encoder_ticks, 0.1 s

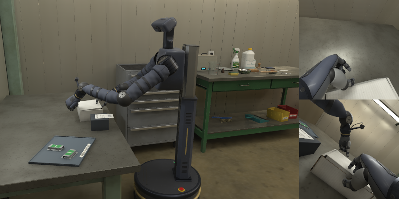R joints 38 37 -73 115 -16 -51 71, 524 -21 84, 49 23 -84, 76 35 55, 22, tips 15 22 124, 15 73 125, 7 44 74, -10 40 65, -22 40 59. L joints 52 20 -49 69 46 -57 74, 698 60 86, 2 -69 -72, -88 -35 31, 14, tips 14 -25 125, 16 -65 126, 7 -44 74, -10 -40 66, -21 -39 59. Torso joints 661. Base. Camera 248 1751 632, -5 -96 -27, -100 4 3
2480,2464,1214,3361,1864,1468,2853,22,15,22,124,15,73,125,7,44,74,-10,40,65,-22,40,59,2637,2272,1491,2828,2576,1404,2894,14,14,-25,125,16,-65,126,7,-44,74,-10,-40,66,-21,-39,59,661,0,0,2048

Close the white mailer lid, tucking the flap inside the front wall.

2471,2458,1213,3346,1860,1475,2855,20,15,22,124,15,69,124,7,44,74,-10,41,65,-21,40,59,2638,2320,1494,2913,2555,1364,2930,11,14,-28,124,16,-65,126,7,-44,74,-10,-41,65,-21,-40,59,661,0,0,2048
